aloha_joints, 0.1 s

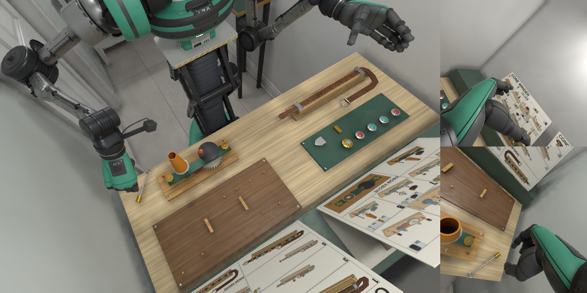R joints -22 77 20 123 53 -83 37, 371 -428 180, -26 -17 -95, 94 -25 -21, 20, tips 15 22 124, 15 71 126, 7 44 75, -10 40 66, -22 39 60. L joints 2 -1 16 140 19 -55 74, 486 260 391, 80 -60 -5, -60 -80 -2, 96, tips 15 12 123, 21 -106 124, 4 -106 125, -13 -107 122, -28 -104 102. Torso joints 400. Base. Camera 684 -247 770, -40 14 -91, 51 86 -9
[0.038, -0.022, 0.282, 2.445, 0.340, -0.952, 1.285, 1.00, 0.015, 0.012, 0.123, 0.021, -0.106, 0.124, 0.004, -0.106, 0.125, -0.013, -0.107, 0.122, -0.028, -0.104, 0.102, -0.385, 1.335, 0.353, 2.144, 0.920, -1.450, 0.649, 0.21, 0.015, 0.022, 0.124, 0.015, 0.071, 0.126, 0.007, 0.044, 0.075, -0.010, 0.040, 0.066, -0.022, 0.039, 0.060, 0.400, 0.000, 0.000, 0.000]

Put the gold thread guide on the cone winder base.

[0.038, -0.022, 0.282, 2.445, 0.340, -0.953, 1.285, 1.00, 0.015, 0.012, 0.123, 0.021, -0.106, 0.124, 0.004, -0.106, 0.125, -0.013, -0.107, 0.122, -0.028, -0.104, 0.102, -0.447, 1.279, 0.424, 2.182, 0.850, -1.432, 0.484, 0.21, 0.015, 0.022, 0.124, 0.015, 0.071, 0.126, 0.007, 0.043, 0.074, -0.010, 0.040, 0.066, -0.021, 0.039, 0.059, 0.400, 0.000, 0.000, 0.000]
